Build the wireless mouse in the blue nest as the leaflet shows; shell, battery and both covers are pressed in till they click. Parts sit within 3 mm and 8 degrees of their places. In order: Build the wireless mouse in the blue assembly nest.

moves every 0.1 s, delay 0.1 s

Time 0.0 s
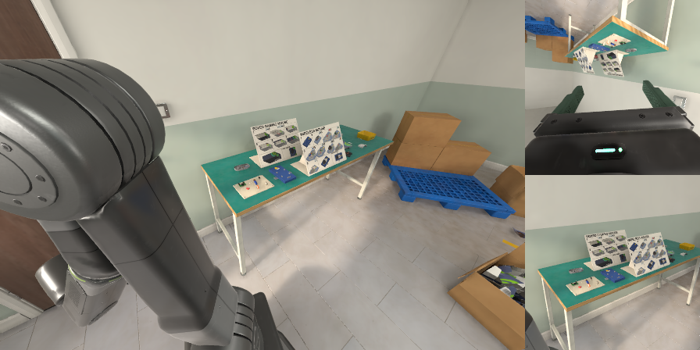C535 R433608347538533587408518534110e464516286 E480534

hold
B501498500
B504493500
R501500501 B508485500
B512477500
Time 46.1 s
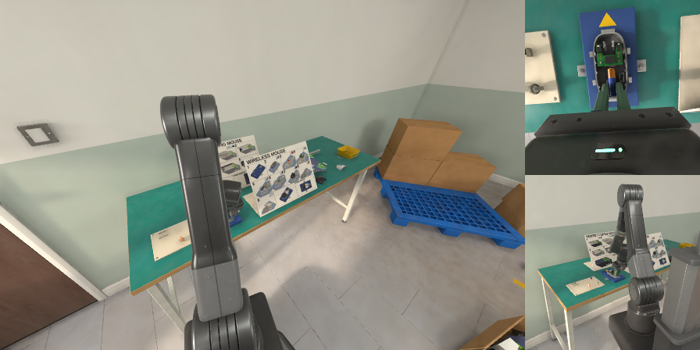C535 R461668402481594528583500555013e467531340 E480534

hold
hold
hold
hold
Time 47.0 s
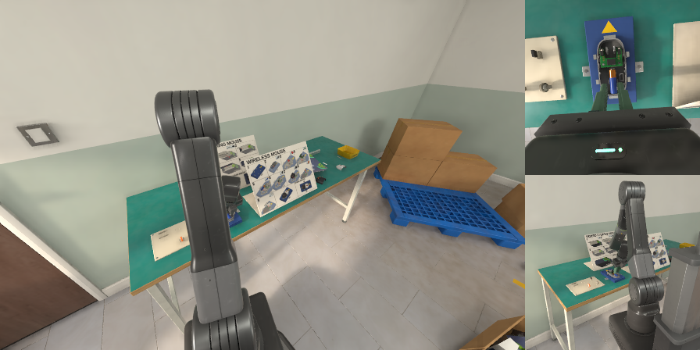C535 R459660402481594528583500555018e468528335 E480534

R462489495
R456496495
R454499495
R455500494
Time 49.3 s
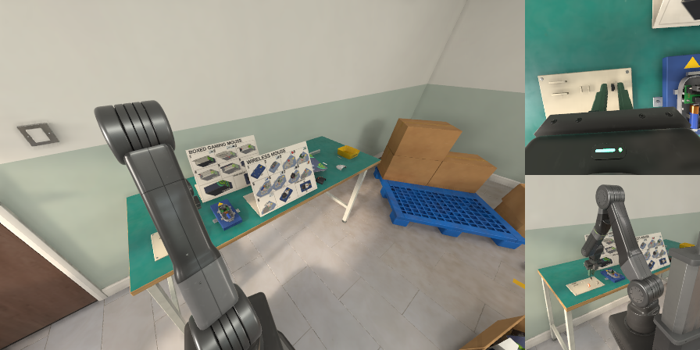C535 R415665397481594528583500555018e444532331 E480534

R501509499
R501505499
hold
hold
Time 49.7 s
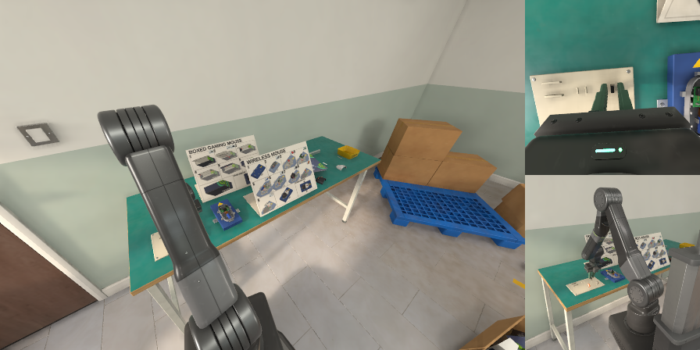C535 R415669397481594528583500555018e442535334 E480534

R500499500500500500482
hold
hold
hold
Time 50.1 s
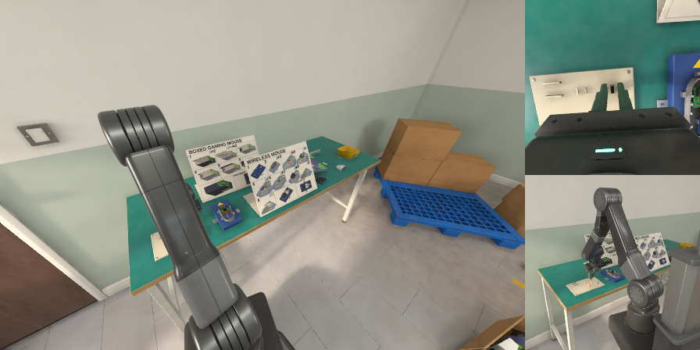C535 R415669397481594528583500555018e442535334 E480534

hold
hold
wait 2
R501490499
R502479499
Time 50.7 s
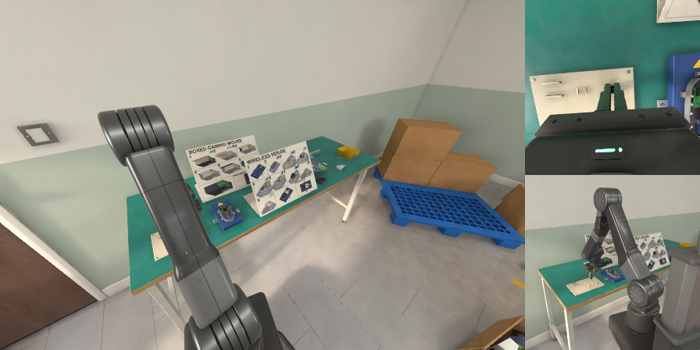C535 R415669397481594528583500555005e442535334 E480534

R506468501
R513463503
R526472506
R538486509
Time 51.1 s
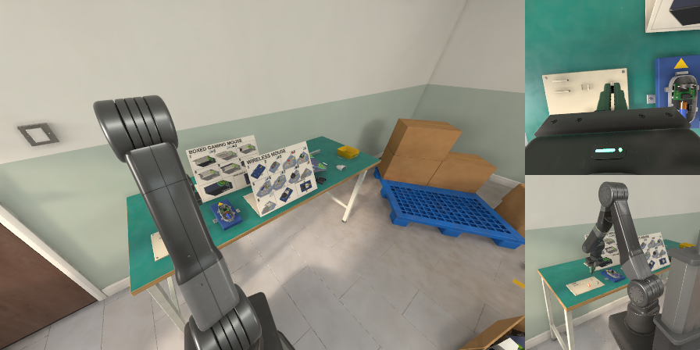C535 R417656398481594528583500555006e449529327 E480534

R544496511
R545498511
R545499511
R545500510
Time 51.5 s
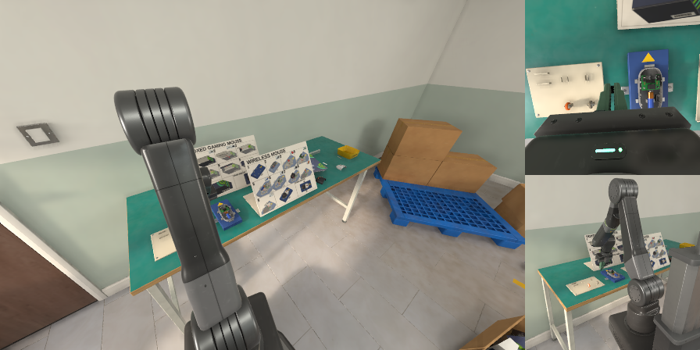C535 R435652402481594528583501555006e459526327 E480534

R545500510
R543501510
R534512509
R524521506
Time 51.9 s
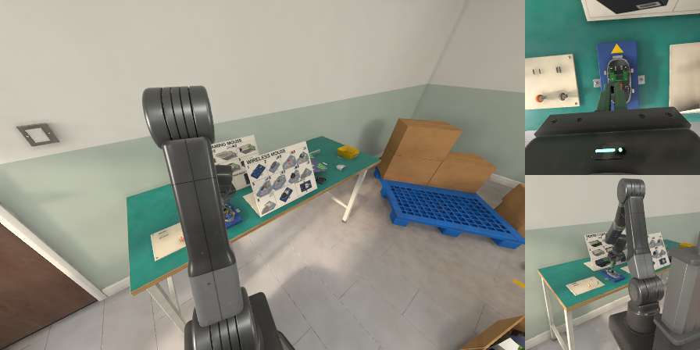C535 R455653407481594528583500555005e467526331 E480534

R513515503
R504504500
hold
hold
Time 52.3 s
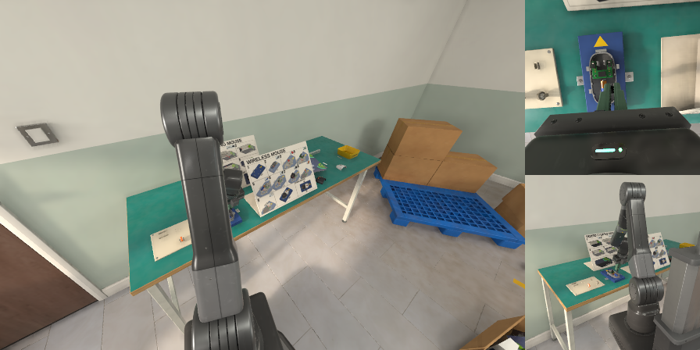C535 R462659409481594528583500555005e469529337 E480534

R500500499
hold
hold
R499500499
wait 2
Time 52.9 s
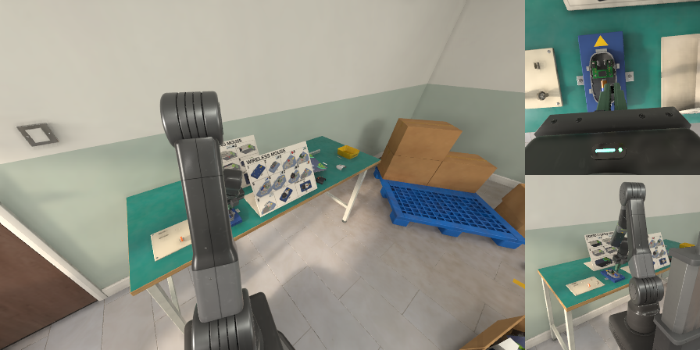C535 R461659409481594528583500555005e469529337 E480534

hold
R500500499
R500503499
R500505498
R500505499
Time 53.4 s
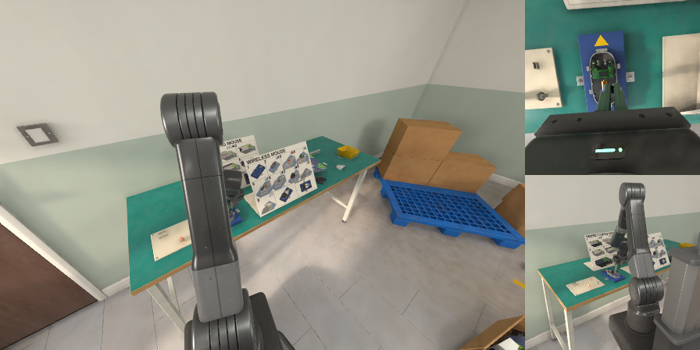C535 R461660409481594528583500555005e469529338 E480534

R500504499
R501505499
R501505499
R500505499
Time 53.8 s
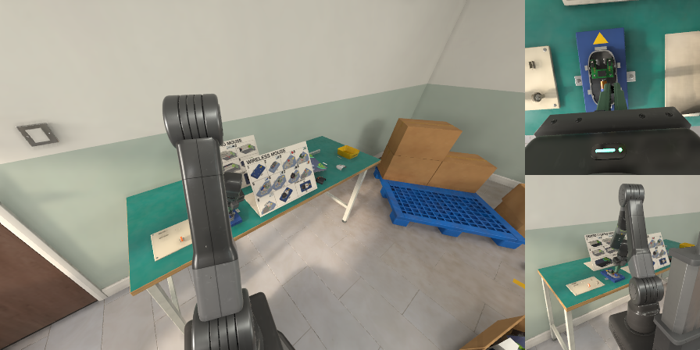C535 R461663409481594528583500555005e468531339 E480534

R500504499
R500503499
hold
hold
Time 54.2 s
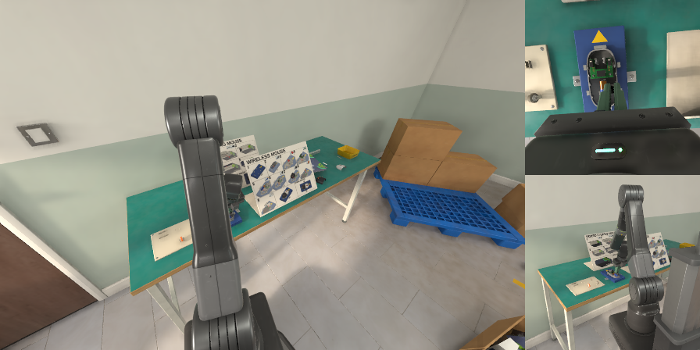C535 R461664409481594528583500555005e468531341 E480534

R500501499500500500515
R500501499500500500507
hold
hold
hold
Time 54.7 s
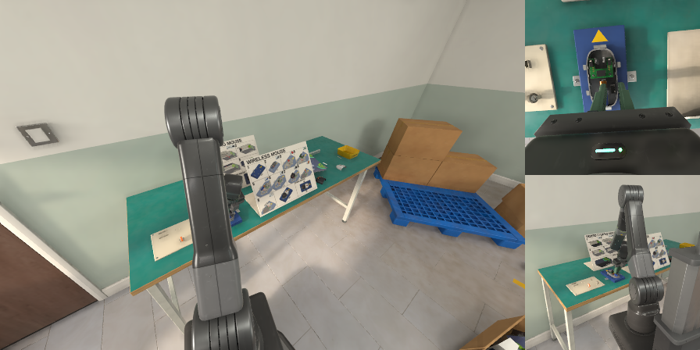C535 R461665409481594528583500555020e468532341 E480534

hold
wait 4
R500498499
hold
hold
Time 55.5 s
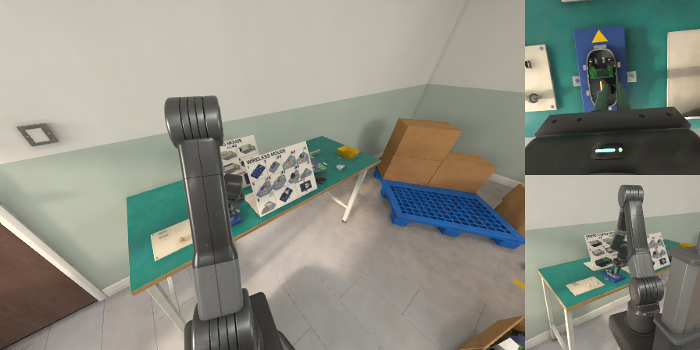C535 R461665409481594528583500555012e468532341 E480534

R500486499
R501472497500499500540
R509469483499495499540
R518472468499491499540
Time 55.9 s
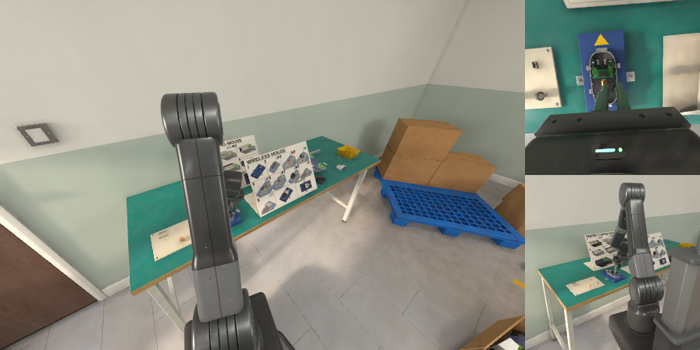C535 R462659408481594528583500556012e469529336 E480534

R523474461499490499540
R522477462499490499540
R513487476499494500520
R504496491500498500500
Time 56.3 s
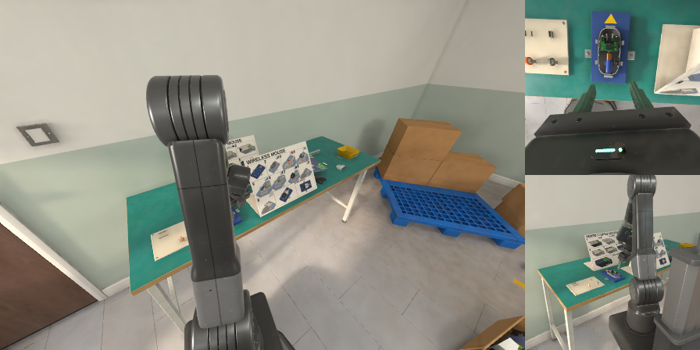C535 R470647393479595524574500567071e476520319 E480534

hold
hold
R500500500
hold
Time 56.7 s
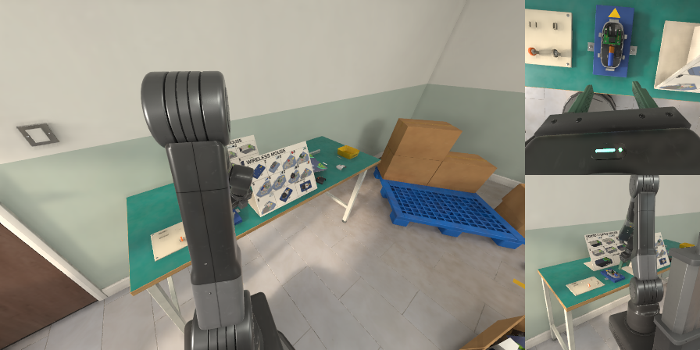C535 R471646391478595524573500568072e476520317 E480534

R501500500
hold
R500500500
hold
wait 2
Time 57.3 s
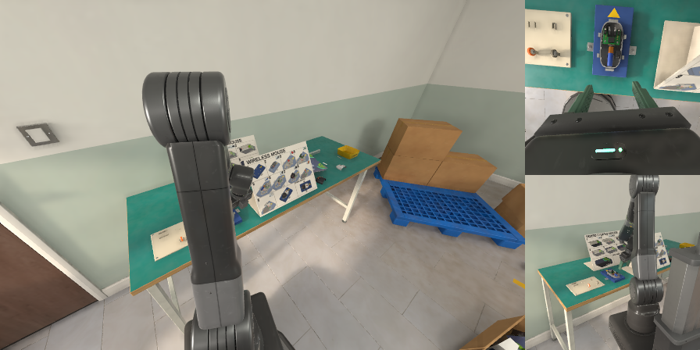C535 R471646391478595524573500568072e477520317 E480534

B500498500
B501493500
B502485500
B503477500
B504470500
